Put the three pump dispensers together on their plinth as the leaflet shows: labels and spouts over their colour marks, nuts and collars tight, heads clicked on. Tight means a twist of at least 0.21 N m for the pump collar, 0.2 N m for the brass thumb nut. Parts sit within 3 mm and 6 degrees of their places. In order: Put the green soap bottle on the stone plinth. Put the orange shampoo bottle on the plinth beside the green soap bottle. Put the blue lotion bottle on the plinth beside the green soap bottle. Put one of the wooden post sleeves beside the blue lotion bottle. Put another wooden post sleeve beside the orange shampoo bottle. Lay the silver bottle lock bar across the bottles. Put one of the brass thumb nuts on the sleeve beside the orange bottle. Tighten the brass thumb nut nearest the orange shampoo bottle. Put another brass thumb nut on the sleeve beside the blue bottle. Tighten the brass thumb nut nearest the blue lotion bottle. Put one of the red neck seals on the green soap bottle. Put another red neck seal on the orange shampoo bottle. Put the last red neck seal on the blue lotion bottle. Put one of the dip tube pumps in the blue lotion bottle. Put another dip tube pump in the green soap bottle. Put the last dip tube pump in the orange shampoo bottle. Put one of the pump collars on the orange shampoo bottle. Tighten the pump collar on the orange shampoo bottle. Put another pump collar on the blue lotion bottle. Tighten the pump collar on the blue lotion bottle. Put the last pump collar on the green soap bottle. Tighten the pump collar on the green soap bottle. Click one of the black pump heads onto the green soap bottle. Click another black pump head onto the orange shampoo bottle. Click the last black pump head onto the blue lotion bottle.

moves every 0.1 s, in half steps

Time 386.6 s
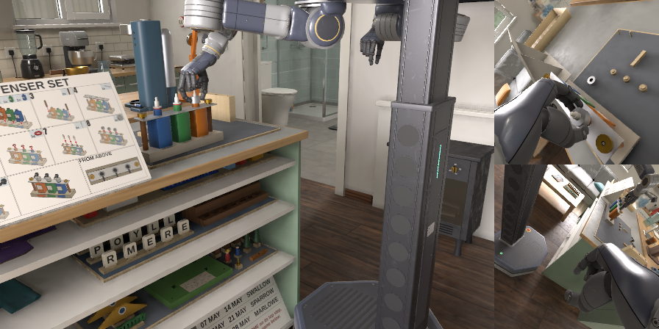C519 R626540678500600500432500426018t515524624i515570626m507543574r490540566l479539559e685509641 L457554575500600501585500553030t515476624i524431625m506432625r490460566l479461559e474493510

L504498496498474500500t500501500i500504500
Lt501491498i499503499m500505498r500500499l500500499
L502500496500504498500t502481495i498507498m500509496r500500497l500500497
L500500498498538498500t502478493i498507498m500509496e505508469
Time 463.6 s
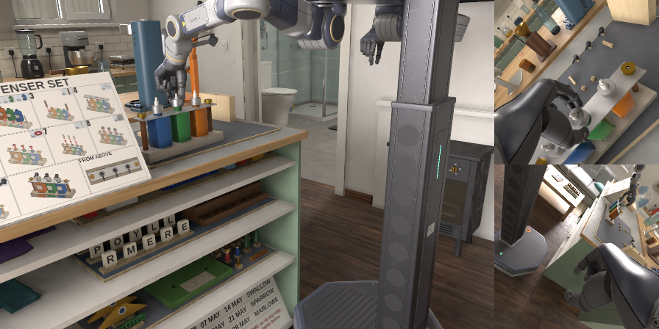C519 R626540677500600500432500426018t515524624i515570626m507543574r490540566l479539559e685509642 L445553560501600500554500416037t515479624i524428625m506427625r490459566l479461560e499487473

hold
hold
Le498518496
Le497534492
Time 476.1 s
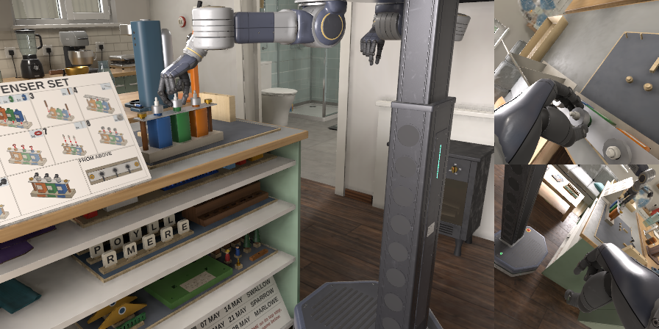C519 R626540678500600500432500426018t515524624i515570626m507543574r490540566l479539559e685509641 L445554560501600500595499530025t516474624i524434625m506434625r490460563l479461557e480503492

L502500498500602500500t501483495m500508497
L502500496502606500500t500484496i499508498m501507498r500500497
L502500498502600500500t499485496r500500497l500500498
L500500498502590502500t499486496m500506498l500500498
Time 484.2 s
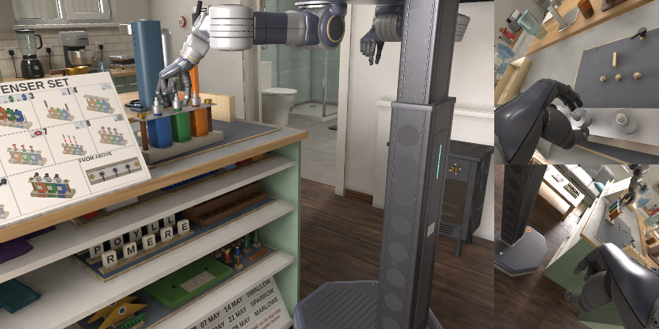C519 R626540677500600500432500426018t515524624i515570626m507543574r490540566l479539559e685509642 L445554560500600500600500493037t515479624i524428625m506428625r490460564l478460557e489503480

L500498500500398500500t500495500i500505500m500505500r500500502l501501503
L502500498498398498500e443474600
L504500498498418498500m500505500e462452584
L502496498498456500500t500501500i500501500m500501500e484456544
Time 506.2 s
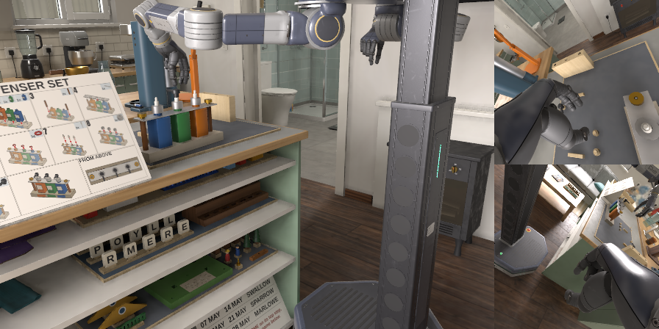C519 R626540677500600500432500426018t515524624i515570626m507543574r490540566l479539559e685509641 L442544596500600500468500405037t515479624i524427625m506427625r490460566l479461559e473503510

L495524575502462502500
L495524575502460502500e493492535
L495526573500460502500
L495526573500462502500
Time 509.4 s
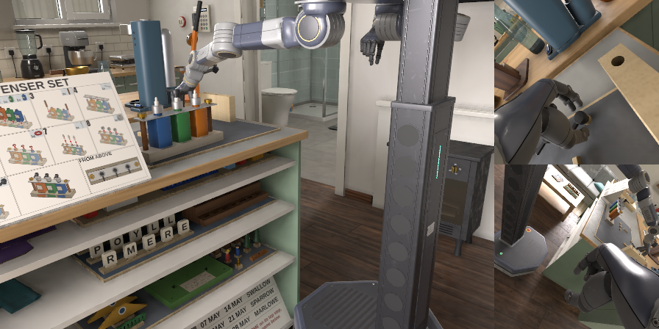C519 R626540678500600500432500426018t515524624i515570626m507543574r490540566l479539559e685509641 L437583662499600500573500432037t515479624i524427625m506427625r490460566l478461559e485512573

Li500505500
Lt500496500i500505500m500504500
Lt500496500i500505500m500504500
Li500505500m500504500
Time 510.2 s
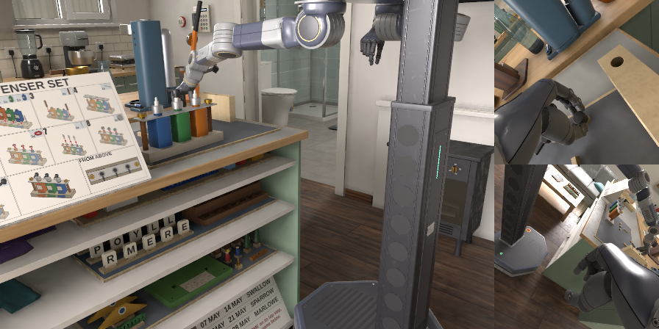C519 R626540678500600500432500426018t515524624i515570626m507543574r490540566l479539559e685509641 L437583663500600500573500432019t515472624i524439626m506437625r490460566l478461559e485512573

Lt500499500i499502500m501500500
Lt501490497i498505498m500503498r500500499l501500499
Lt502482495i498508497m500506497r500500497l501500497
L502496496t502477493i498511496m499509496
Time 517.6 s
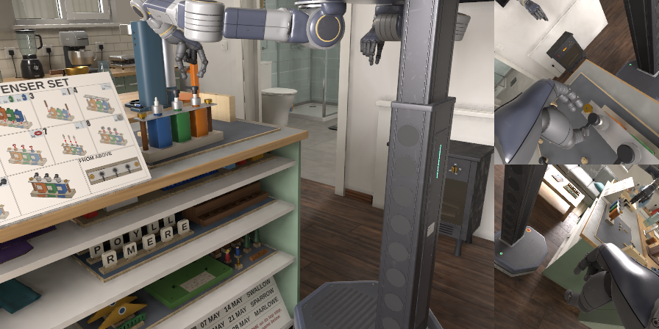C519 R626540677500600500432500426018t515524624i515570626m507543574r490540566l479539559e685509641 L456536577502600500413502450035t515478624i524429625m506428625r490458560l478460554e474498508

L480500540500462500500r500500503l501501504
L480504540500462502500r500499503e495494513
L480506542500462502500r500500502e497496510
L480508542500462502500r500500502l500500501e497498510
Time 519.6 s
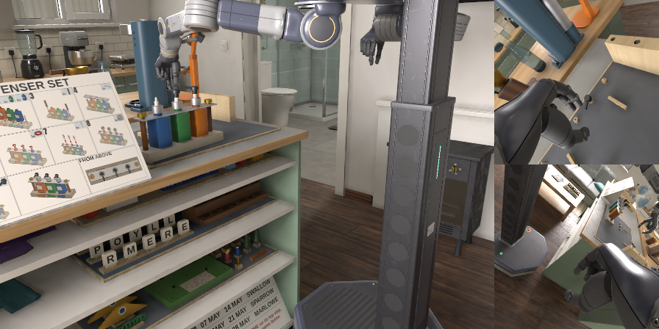C519 R626540677500600500432500426018t515524624i515570626m507543574r490540566l479539559e685509641 L432553626501600500540499408037t515479624i523428625m506427625r490459566l479461559e472492530

L480528540500462502500
L480530542500462502500
L480532542500462502500
L480534540500462502500e515506575
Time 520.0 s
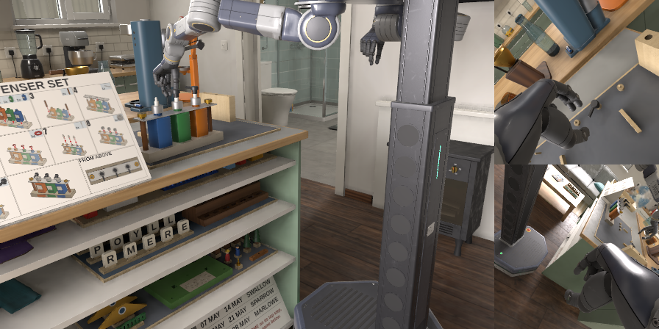C519 R626540678500600500432500426018t515524624i515570626m507543574r490540566l479539559e685509641 L428560636501600500565499424037t515479624i523428625m506427625r490459566l479461559e473492544

L480538540500462502500e520514578
L482542542502462502500e522528582
L484552538500464500500
L485560530500470500500
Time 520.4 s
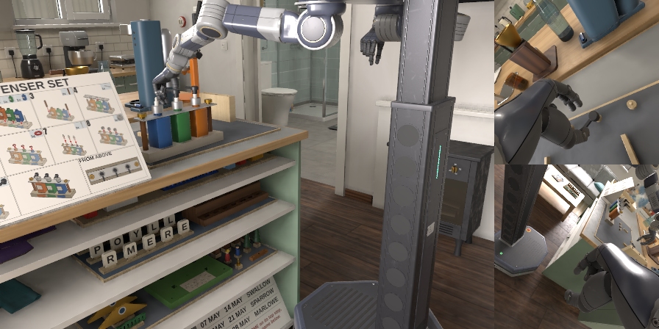C519 R626540678500600500432500426018t515524624i515570626m507543574r490540566l479539559e685509641 L423570645501600500583500444037t515479624i523428625m506427625r490459566l479461559e478498561

L491556515500484502500
L498548502500494502500
L499538494
L501530494
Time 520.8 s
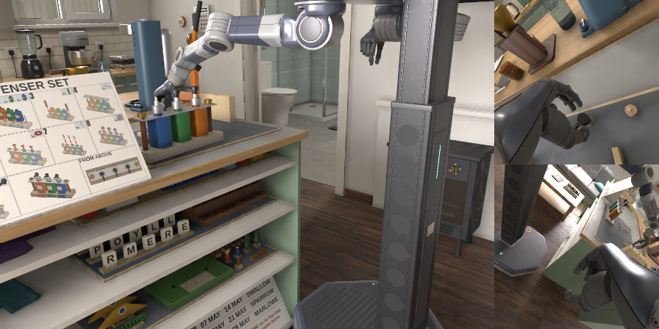C519 R626540678500600500432500426018t515524624i515570626m507543574r490540566l479539559e685509641 L422581647500600500587500451037t515479624i523428625m506427625r490459566l479461559e481507567

L502516498
hold
hold
hold
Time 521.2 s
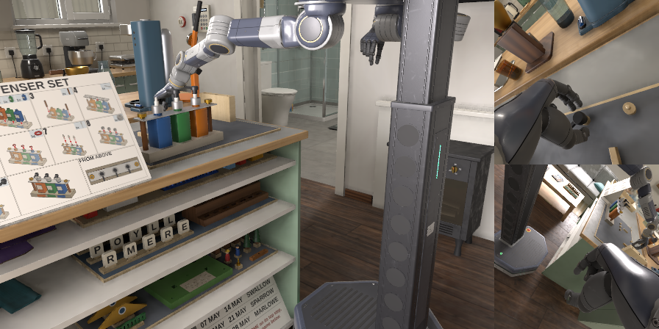C519 R626540678500600500432500426018t515524624i515570626m507543574r490540566l479539559e685509641 L422583648500600500587500451037t515479624i523428625m506427625r490459566l479461559e481508568

L499498494
L499498492t500496500i500503500m500504500
Lt500495500i500504500m500505500
Lm500505500
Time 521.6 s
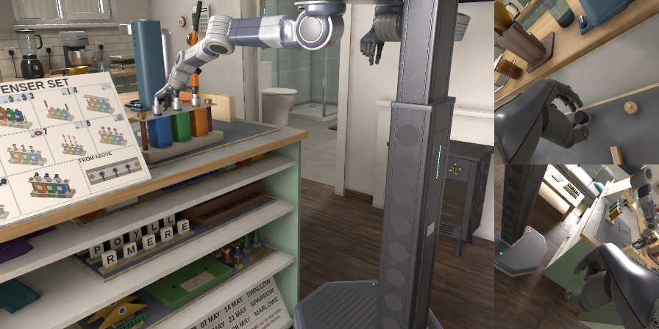C519 R626540678500600500432500426018t515524624i515570626m507543574r490540566l479539559e685509641 L422583647500600500587500451032t515477624i523430625m506430625r490459566l479461559e481508567

Lt500496500i500504500m500505500
Lt500496500i500504500m500505500
Li500504500m500505500
Lt499496500i500504500m500505500
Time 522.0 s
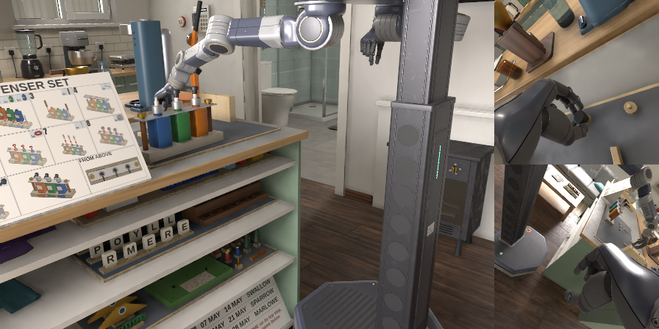C519 R626540678500600500432500426018t515524624i515570626m507543574r490540566l479539559e685509641 L422583647500600500587500451022t516472624i523435625m506436625r490459566l479461559e481508567

Lt499496500i500504500m500505500
Lt500501500i500504500m500501500
Lt500499500i500499500m500502499
Lt501490497i500502499m500505497r500500499l500499499
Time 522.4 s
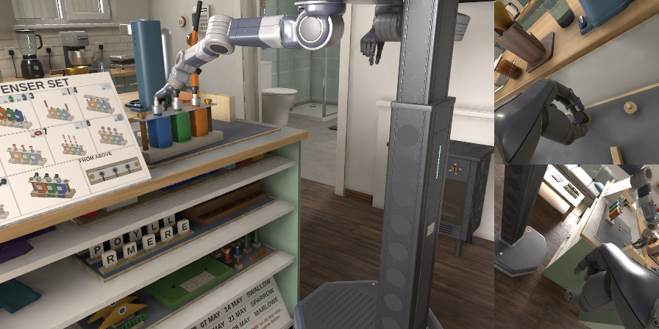C519 R626540678500600500432500426018t515524624i515570626m507543574r490540566l479539559e685509641 L422583647500600500587500451020t515473625i524437625m506438626r490459566l479461559e481508567

Lt502481495i499506498m500508497r500500497l501500498
L502496496t502477493i499510497m499510496l501500497
L502484496t502479493m499511496r500500497l501500497
L499468494500502500500i498511497m499512495r500500497
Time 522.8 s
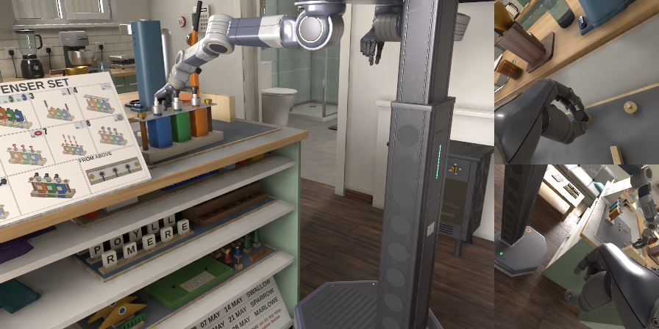C519 R626540678500600500432500426018t515524624i515570626m507543574r490540566l479539559e685509641 L422582647500600500587500451016t516469624i524437625m506438626r490460563l479461557e481507567

L502456484500508500500t501480493l500500498e488466479
L503448472500516500500r500500497l500500498e480456458
L503448451500524500500t501482494i499509497m500510496l500499498e473456428
L506450439502532500500t501480493i499510496m500511495r500499497l500499498e471458412
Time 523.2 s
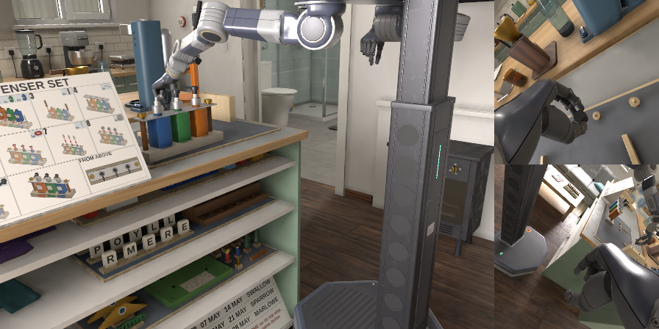C519 R627540678500600500432500426018t515524624i515570626m507543574r490540566l479539559e685509641 L423572642499600500581500442016t516469624i523437625m506439626r490460560l479461554e476498557

L508454433502536498500l500499498
L508458433500538498500r500499498l500499498
L508462433500538498500i498510497r499499498
L508464433500538498500
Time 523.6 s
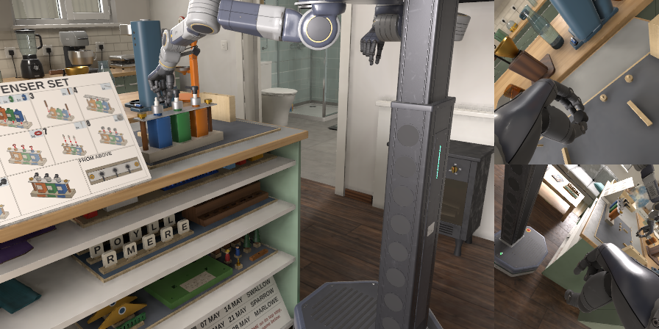C519 R626540677500600500432500426018t515524624i515570626m507543574r490540566l479539559e685509641 L424564629499600500565500424016t515469624i524438625m506439625r490459557l479459552e472493537

L508464433500538498500
L508466433500538498500
L508470433500538498500e502512442
L508472433500536498500
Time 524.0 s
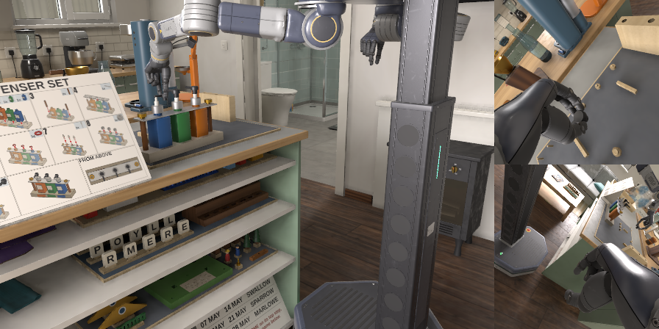C519 R626540677500600500432500426018t515524624i515570626m507543574r490540566l479539559e685509641 L426556613500600500538500407016t515469624i524438625m506439625r490458556l478459551e472495521

L508470435500536500500
L508470435500538498500
L508472433500538498500
L508474433500536498500
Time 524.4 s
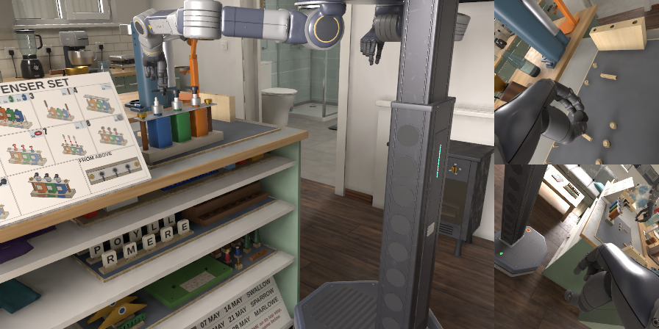C519 R626540677500600500432500426018t515524624i515570626m507543574r490540566l479539559e685509641 L427549599500600500511500401016t515469624i524438625m506439625r490458556l478459551e473498511

L508476435500536498500e506504477
L508476435500538498500e505494485
L508476435500538500500e505494487
L508476435498536500500e503498492
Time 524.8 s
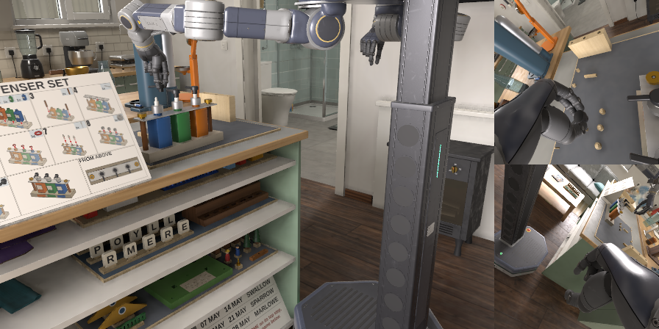C519 R626540677500600500432500426018t515524624i515570626m507543574r490540566l479539559e685509641 L428544585500600500483500402016t515469624i524438625m506439625r490458556l478459551e475498506

L508476433498536498500
L508478435500536498500
L508482435500536498500
L508482435498536500500
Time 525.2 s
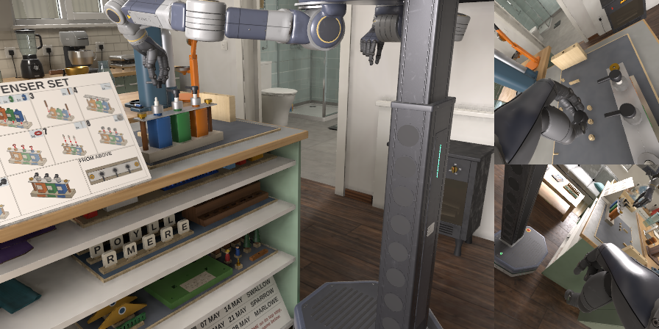C519 R626540677500600500432500426018t515524624i515570626m507543574r490540566l479539559e685509641 L430539571500600500457500410016t515469624i524438625m506439625r490458556l478459551e475498504

L508484435498536500500
L508486433500538498500e499486506
L508488433500538498500
L508492435498536500500
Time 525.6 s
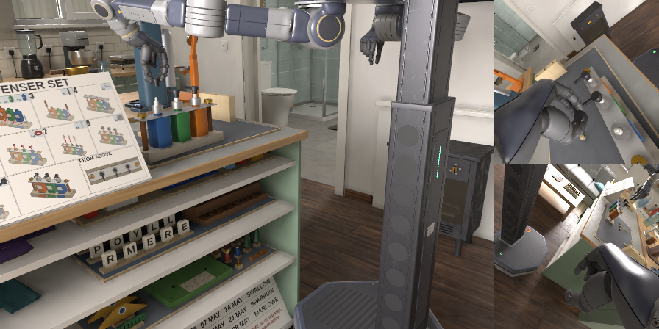C519 R626540677500600500432500426018t515524624i515570626m507543574r490540566l479539559e685509641 L431536557500600500433501426016t515469624i524438625m506439625r490458556l478459551e476496504

L508504439498534500500e500492502
L507514443498532498500e505472506
L504522461498522498500e505476506
L502524484500510500500e500496502
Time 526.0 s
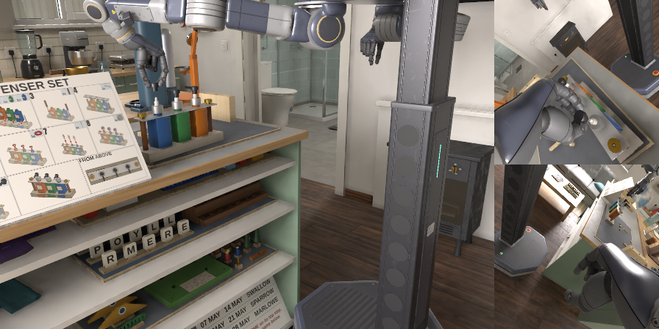C519 R626540677500600500432500426018t515524624i515570626m507543574r490540566l479539559e685509641 L432539546501600499418500442016t515469624i524438625m506439625r490458556l478459551e476492504

L502518496
L502506498
L504500498498500500500
hold
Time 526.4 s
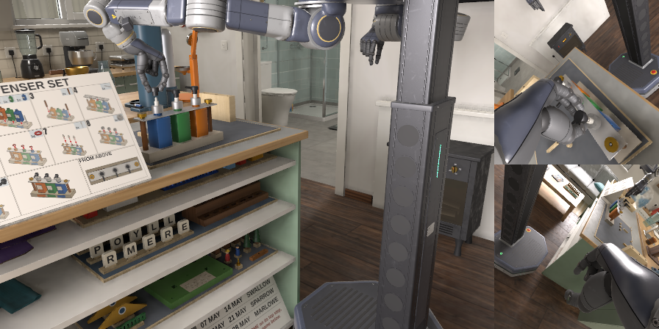C519 R626540677500600500432500426018t515524624i515570626m507543574r490540566l479539559e685509641 L432541545501600499418500443016t515469624i524438625m506439625r490458556l478459551e476493503

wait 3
L502500500
L502500502
hold
hold
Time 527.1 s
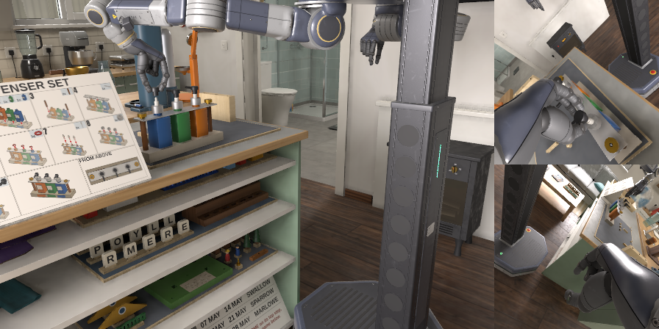C519 R626540677500600500432500426018t515524624i515570626m507543574r490540566l479539559e685509641 L433541546501600499418500443016t515469624i524438625m506439625r490458556l478459551e476493503

hold
L502500500500500502500
L502502500500500504500
L502506500
L502510500
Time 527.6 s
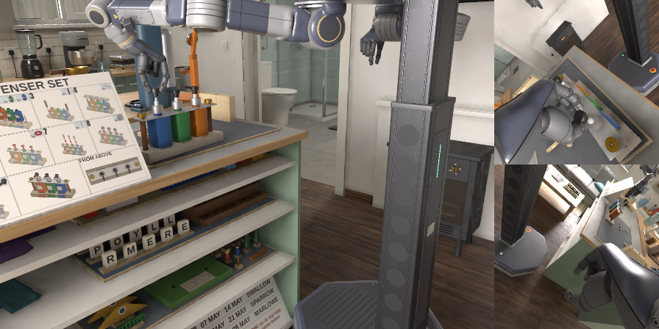C519 R626540677500600500432500426018t515524624i515570626m507543574r490540566l479539559e685509641 L432542546499600499418498443016t515469624i524438625m506439625r490458556l478459551e477493503

L502512498
L502512498
L502514498
L502516498
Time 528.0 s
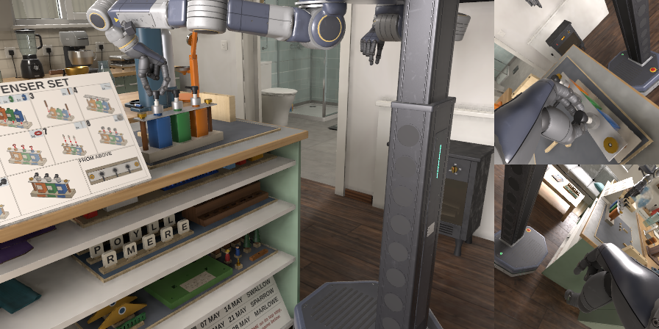C519 R626540677500600500432500426018t515524624i515570626m507543574r490540566l479539559e685509641 L433544546499600499418498443016t515469624i524438625m506439625r490458556l478459551e476494502

L500516498
L500518498
L500518498
Lt500479493m500509497r500499499l500499499
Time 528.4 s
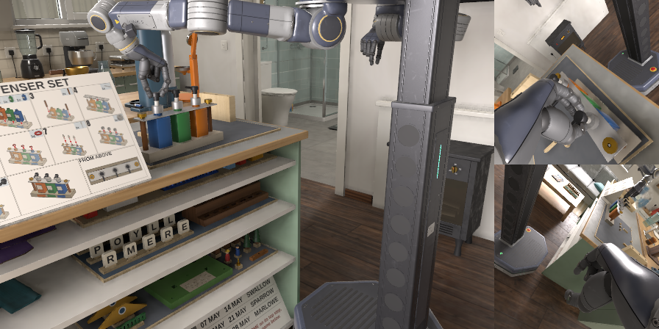C519 R627540677500600500432500426018t515524624i515570626m507543574r490540566l479539559e685509641 L433546546499600499418498443016t515470624i524438625m506439625r490458556l478459551e476495502

L500506498
L500500498
L500498498
L500494498
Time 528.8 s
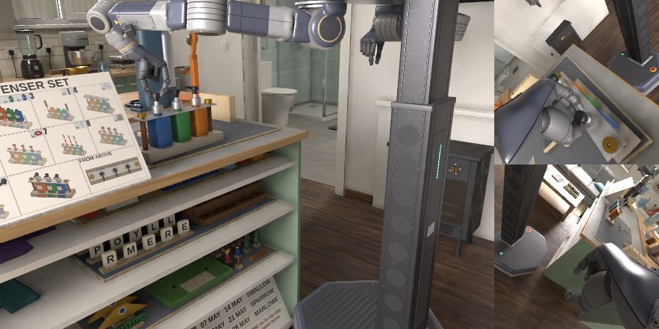C519 R626540677500600500432500426018t515524624i515570626m507543574r490540566l479539559e685509641 L433545546499600499418499443016t515469624i524438625m506439626r490457556l478458550e476495502

hold
Lt500486496i499507498m500508497
Lt500485496
hold
Lt500487496i499506498m500507497
Lt500496499i499502499m500502499
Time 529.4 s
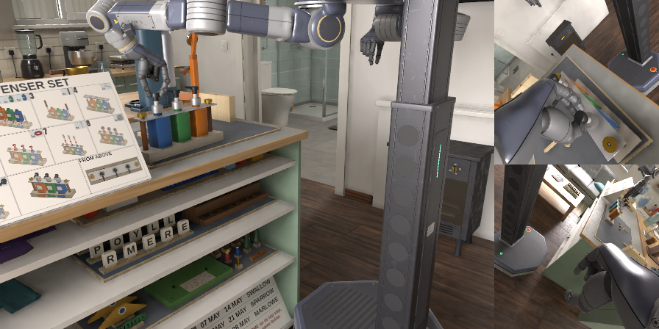C519 R626540677500600500432500426018t515524624i515570626m507543574r490540566l479539559e685509641 L432545546499600499418499443017t515470624i524438625m507438626r490457556l478458550e476495502

Lt500501500i500499500m500499500
Lt500502500i500498500m500498500
L502494500t500503500i500497500m500497500
L502484500t500504500i500496500m500496500
L506470497t500506500i500493500m500492500r500501504l500502504
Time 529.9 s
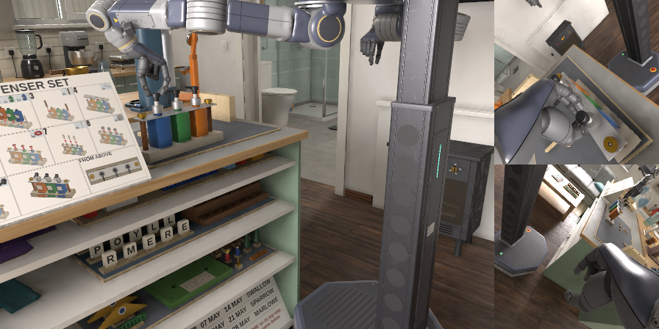C519 R626540677500600500432500426018t515524624i515570626m507543574r490540566l479539559e685509641 L432543546499600499418499443024t515473625i524434625m507435626r490457556l478458550e476494502

L519450492500494500500i500495500r500501503l500501503
L537436486500488500500r500502507l501502506
L560440476500480500500t500501500i500499500m499499499r500501504l501501502e539486428
L579450468502474500500l501502503e557492408
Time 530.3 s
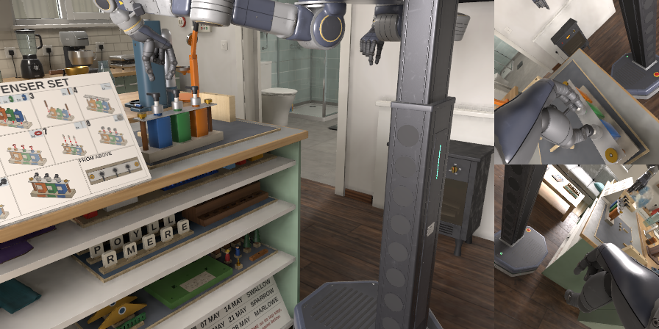C519 R626540678500600500432500426018t515524624i515570626m507543574r490540566l479539559e685509641 L440532543499600498423498436034t515478625i524429625m507428626r490459562l478460556e482490493

L589458465502470498500r500500502l501501503e573488405
L591466467502470498500r500500502e578496412
L587474469502470498500r500500502e579504422
L582482472502474498500r500500502l500500501e574512435
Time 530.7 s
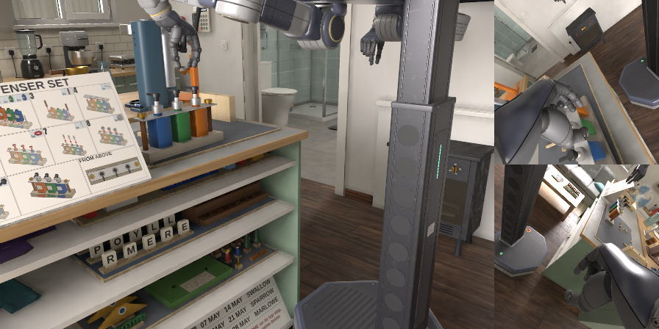C519 R626540677500600500432500426018t515524624i515570626m507543574r490540566l479539559e685509641 L459524536499600499439499421034t514478625i524429625m506429625r490459564l479461558e499489473

L560488478502480498500e554522455
L537492484502488498500e534520473
L515498492502494498500r500500501
L504500498l500499501
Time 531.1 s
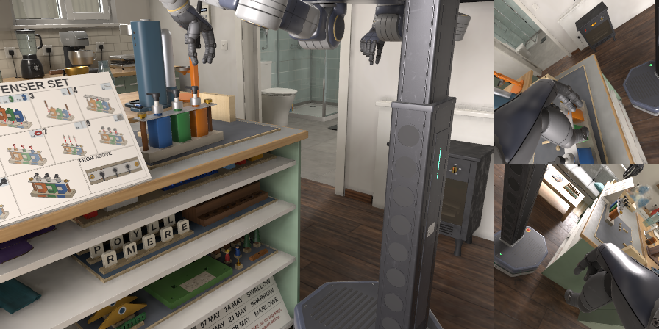C519 R626540677500600500432500426018t515524624i515570626m507543574r490540566l479539559e685509642 L468522533500600500447500415034t514478625i524429625m506429625r490459566l479462559e507492466

hold
hold
hold
hold
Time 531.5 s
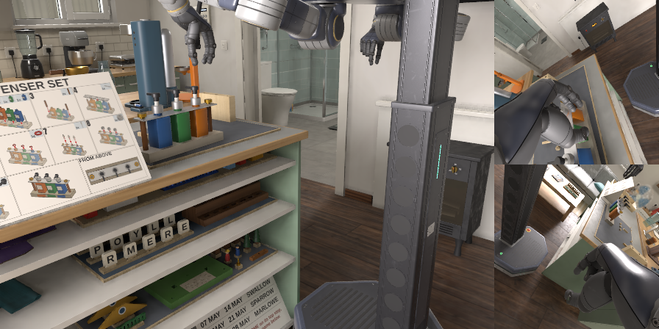C519 R626540677500600500432500426018t515524624i515570626m507543574r490540566l479539559e685509642 L468522533500600500448500415034t514478625i524429625m506429625r490459566l478461560e507492466

hold
hold
hold
hold
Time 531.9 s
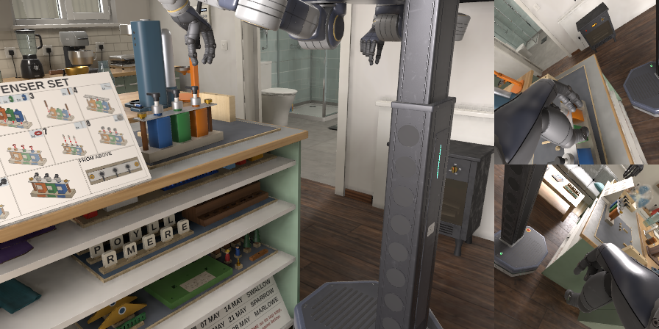C519 R626540677500600500432500426018t515524624i515570626m507543574r490540566l479539559e685509641 L468522533500600500447500415034t514478625i524429625m506429625r490459566l478461560e507492466

hold
hold
hold
hold
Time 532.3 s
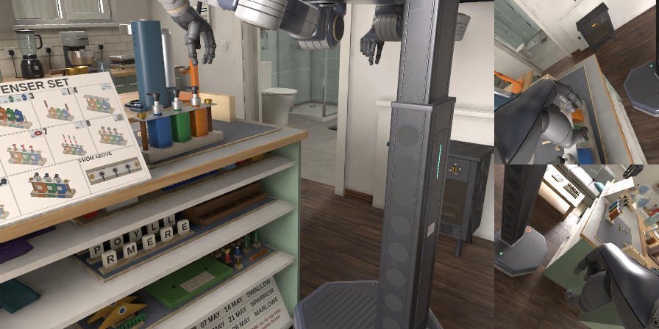C519 R626540677500600500432500426018t515524624i515570626m507543574r490540566l479539559e685509641 L468522533500600500447500415034t514478625i524429625m506429625r490459566l478461560e507492466

done
